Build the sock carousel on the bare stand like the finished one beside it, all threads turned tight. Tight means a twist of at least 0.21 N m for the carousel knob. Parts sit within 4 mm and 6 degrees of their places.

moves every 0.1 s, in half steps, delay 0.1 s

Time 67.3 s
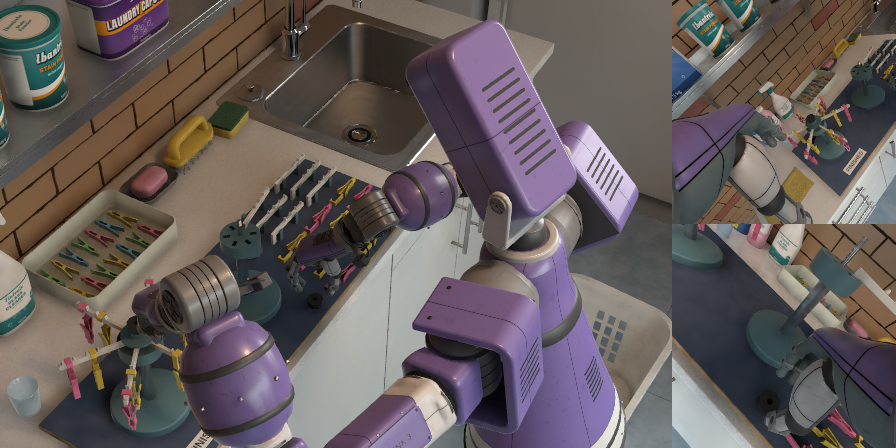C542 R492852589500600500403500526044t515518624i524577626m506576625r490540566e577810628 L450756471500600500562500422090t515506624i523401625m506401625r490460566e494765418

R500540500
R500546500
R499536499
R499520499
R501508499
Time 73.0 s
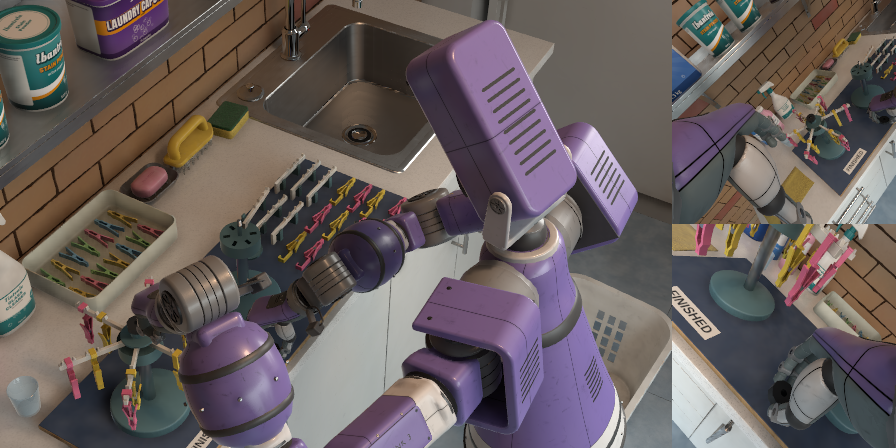C542 R473857551501600501403501526024t515527624i524565625m506566625r490543556e546821601 L450756471500600500562500422090t515506624i523401625m506401625r490460566e494765418

R499534499t501518495m500491497
R501518501t501517495
Ri498491498
hold
hold
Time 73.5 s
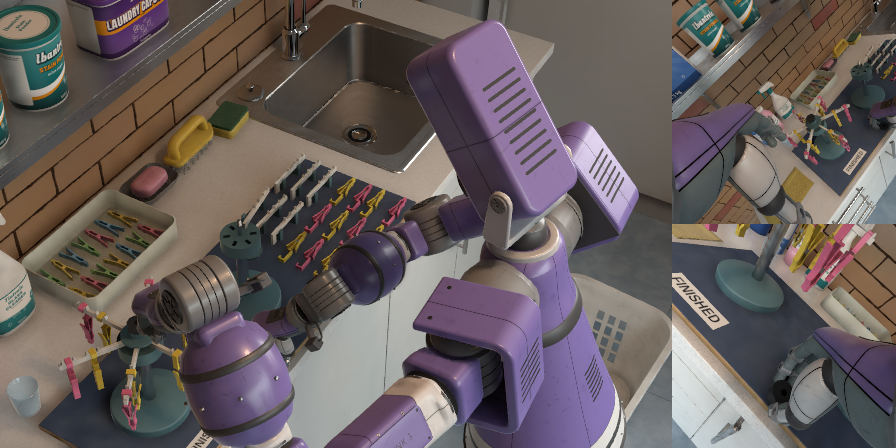C542 R473861550500600500403500526024t515527624i524566626m506566625r490543555e547822600 L450756471500600500562500422090t515506624i523401625m506401625r490460566e494765418

Rt501513497i499493498m500493498
Rt500504499i500498499m500498499
Rt500499500i500501500m500501500
Rt500499500
Rt500499500i500502500m500502500
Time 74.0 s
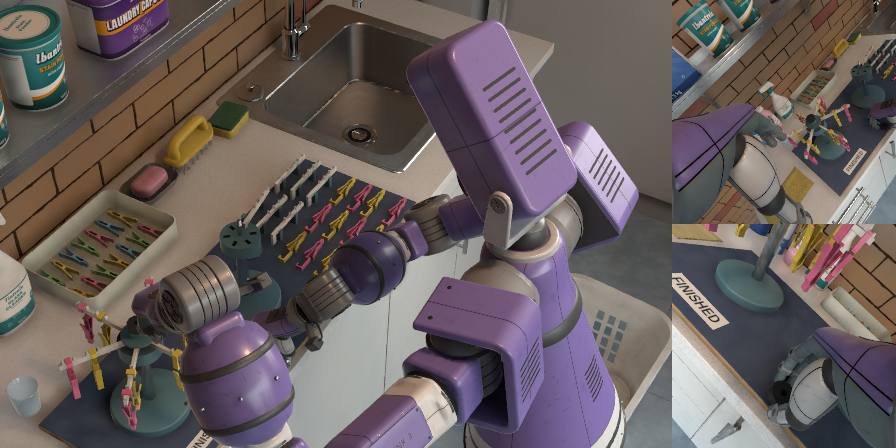C542 R473861550500600500403500526028t515525625i524567626m506568625r490543555e547822600 L450756471500600500562500422090t515506624i523401625m506401625r490460566e494765418

Rt500498500i500503500m500502500
Rt500496500i500505500m500505500r500499502
Rt500497500m500503500r500499505
Rr500497506
Rr500498507
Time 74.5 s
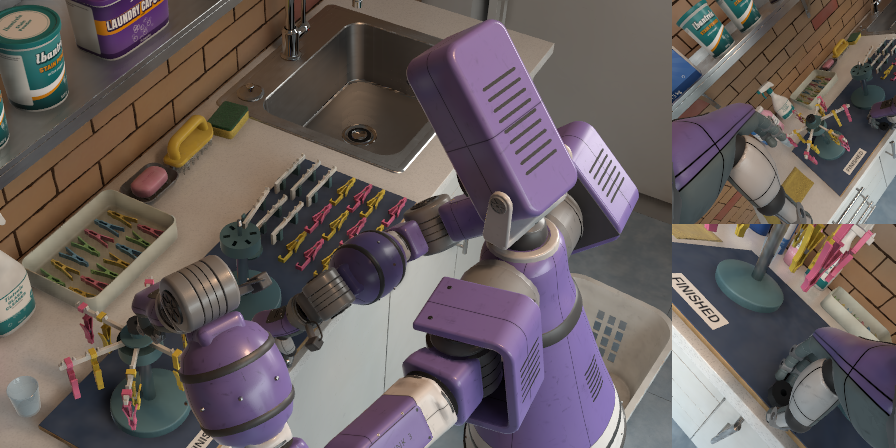C542 R473861550500600500403500526035t515522625i524572626m506572626r490541560e547822600 L450756471500600500562500422090t515506624i523401625m506401625r490460566e494765418

R500498500r500499505
R500484500r500500504
R500470500
R500466500
R500472500
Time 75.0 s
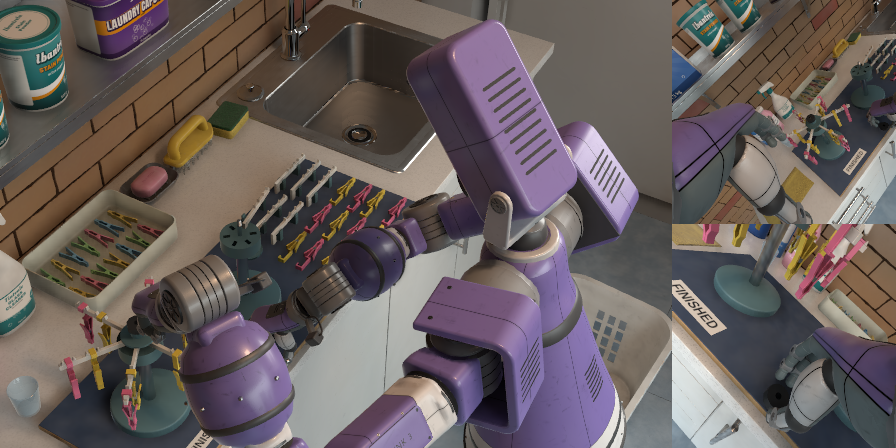C542 R473856550500600500403500526036t515522625i524572626m506572626r490540566e546821601 L450756471500600500562500422090t515506624i523401625m506401625r490460566e494765418

R499484501
R499494501
R500500500
hold
R503500503t500503500i500496500m500497500
R513496520t500505500i500494500m500495500
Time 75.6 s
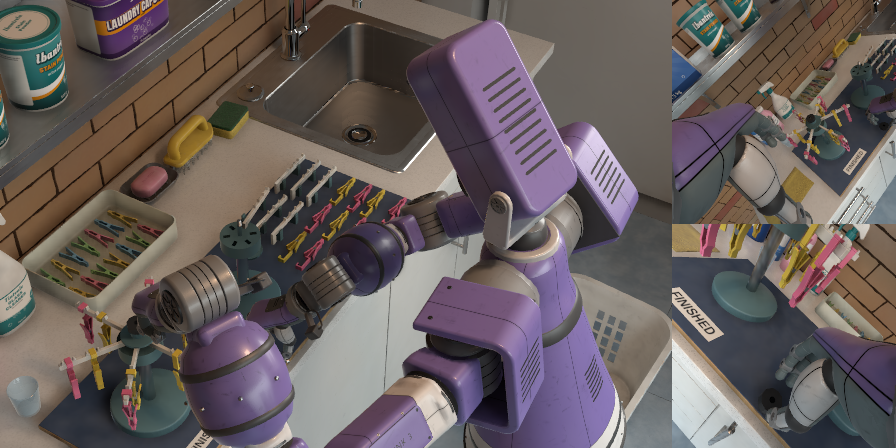C542 R473854551500600500403500526035t515522625i524572626m506571625r490540566e545820601 L450756471500600500562500422090t515506624i523401625m506401625r490460566e494765418

R525492542500502500500t500505500i500494500m500495500
R538486565500506500500t500505500i500494500m500495500e543490556
R548482581500508500500t500505500m500496500e554484564
R553480590500508500500t500504499i499497499m500498499e567482569
R556480590500508500500t500501500i500499500m500498500e572480564
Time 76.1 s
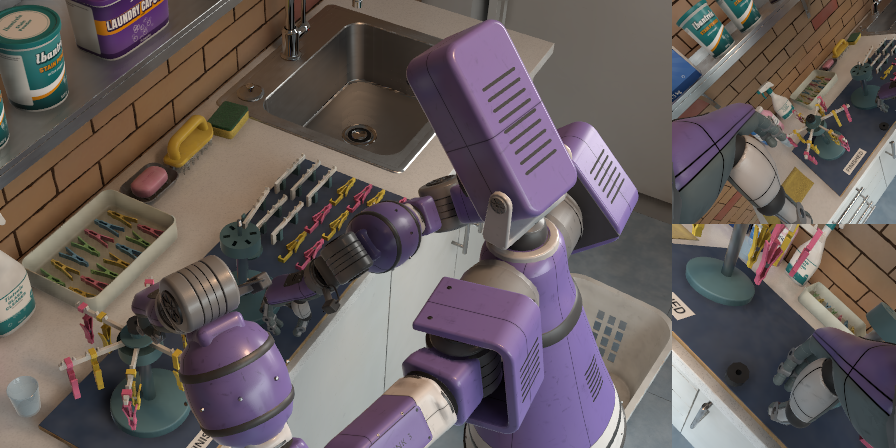C542 R483851568500600500405500530019t515530624i524563626m506564625r490540566e558817614 L450756471500600500562500422090t515506624i523401625m506401625r490460566e494765418

R554480589500508500500t500501500m500499500e575474561
R553480593500508500500
R549482594501508499500
R540482594500508497500
R529484599499508499500
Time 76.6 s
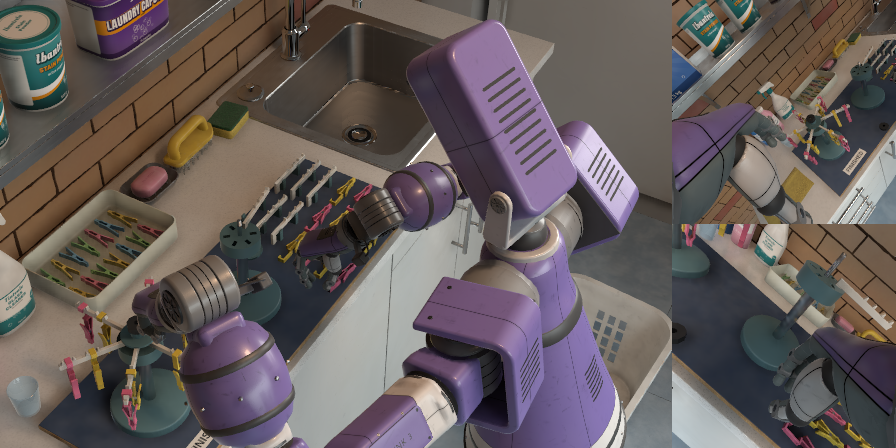C542 R496845592500600500407500537018t516531624i524563626m506563625r490540566e578809629 L450756471500600500562500422090t515506624i523401625m506401625r490460566e494765418

R511486604500510500500
R490488604500510500500
R472490602500508500500e512468516
R457494594500508500500e490478509
R445498591500508500500
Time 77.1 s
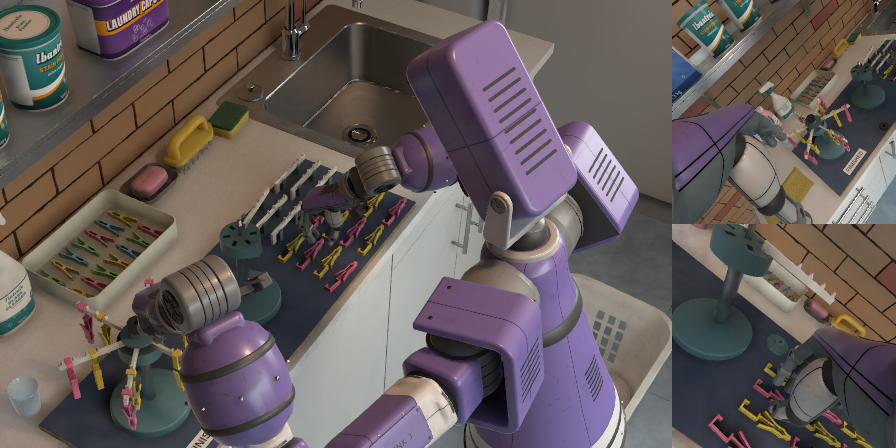C542 R492843618500600500410500544018t516531624i524563626m506563625r490540566e585801634 L450756471500600500562500422090t515506624i523401625m506401625r490460566e494765418

R439500584500508500500
R436500581501508501500
R439504575501508501500
R449512563501506501500
R469522540503504500500
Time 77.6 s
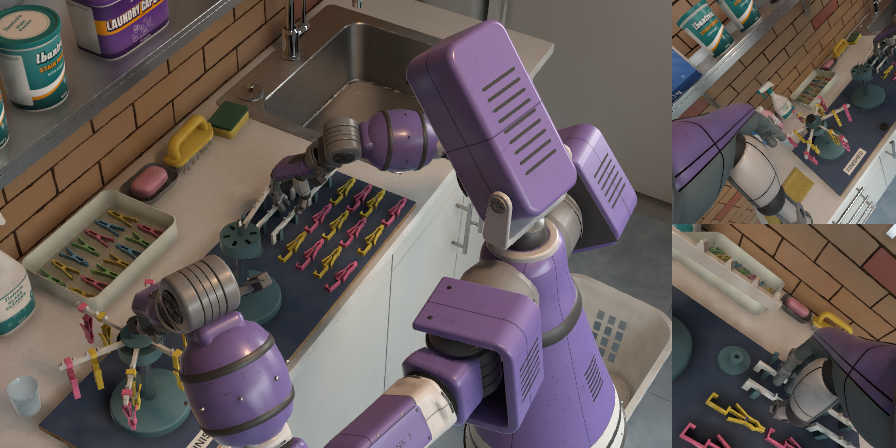C542 R477844639500600499413501550018t516531624i524563626m506563625r490540566e574801632 L450756471500600500562500422090t515506624i523401625m506401625r490460566e494765418

R487528515
R499522501
R501510499
hold
hold
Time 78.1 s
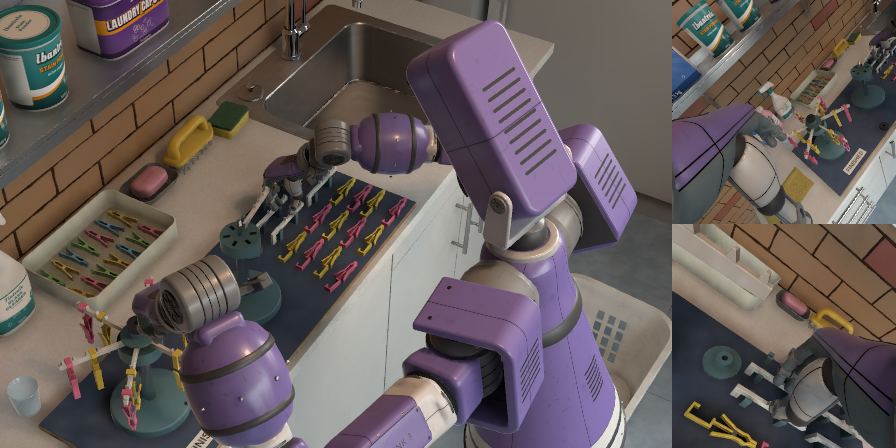C542 R476847641500600500414500551018t516531624i524563626m506563625r490540566e572802631 L450756471500600500562500422090t515506624i523401625m506401625r490460566e494765418

R499522499
R500542497
R501546499
R500536500
R500522500
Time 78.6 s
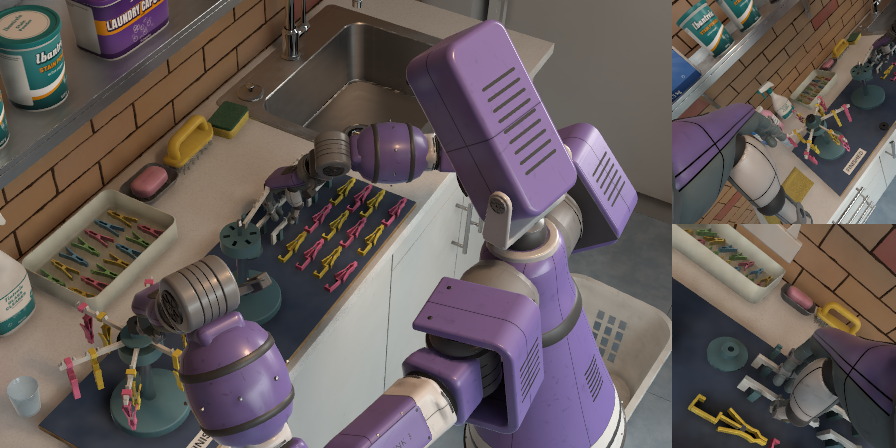C542 R476856640500600500414500551018t516531624i524563626m506563625r490540566e572805630 L450756471500600500562500422090t515506624i523401625m506401625r490460566e494765418

hold
hold
hold
hold
Rt499505500i500494500m500495500
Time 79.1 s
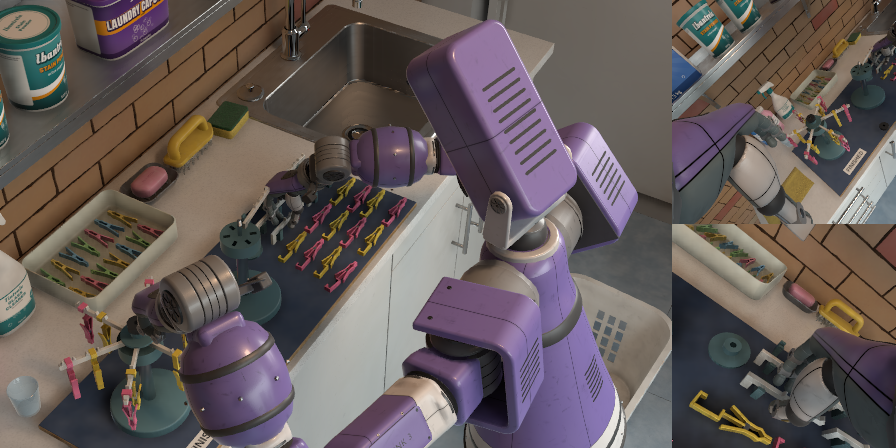C542 R476857640500600501414500551018t516531624i524563626m506563625r490540566e572806629 L450756471500600500562500422090t515506624i523401625m506401625r490460566e494765418

hold
Ri500493500m500495500
Rt500505500i500493499m500495500
Rt500504500i500493499m500495500
Rt500505500i500496500m500495500
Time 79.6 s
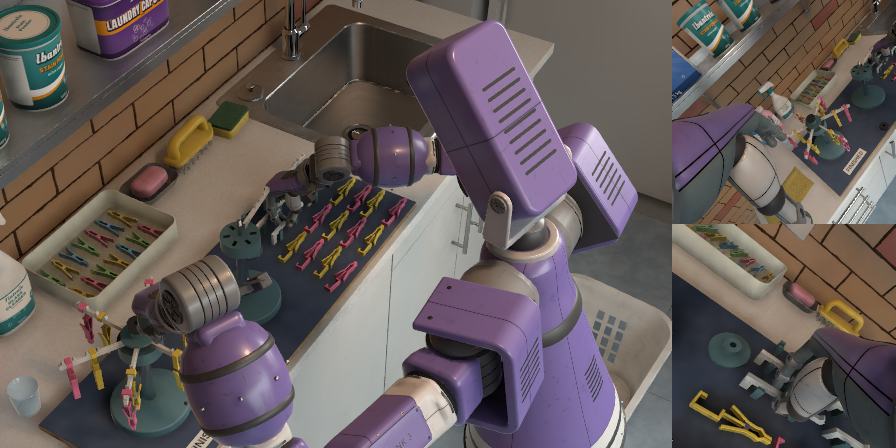C542 R476857640500600501414500551005t515536625i524555626m506556626r490540566e572806629 L450756471500600500562500422090t515506624i523401625m506401625r490460566e494765418

Rt500502499i499498499m500499499
Rt501506497i498496498m500498498
Rt501511496i498494497m500496497r500500497
Rt501513496m500495498
R500492500r500500497
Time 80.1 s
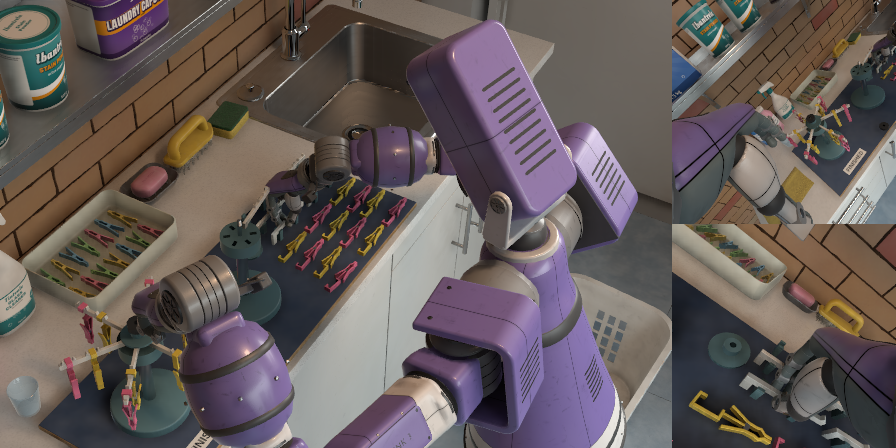C542 R476857640500600501414500551002t515538624i524554626m506555625r490540563e572806629 L450756471500600500562500422090t515506624i523401625m506401625r490460566e494765418

R500476500i498493498r500500497
R500462500t501511496e500480511
R500454500r500500497
R500458500
R500468500m499494497r500501497
